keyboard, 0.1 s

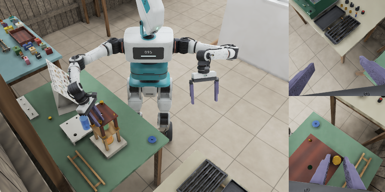R -288 1051 826, 35 93 -12, -32 0 -95, 36. L 319 982 913, 7 87 -50, -99 0 -14, 128. Base. Camera 2112, -2 72 70, 100 3 0

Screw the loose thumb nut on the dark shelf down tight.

R> d1 r1 i2 j5
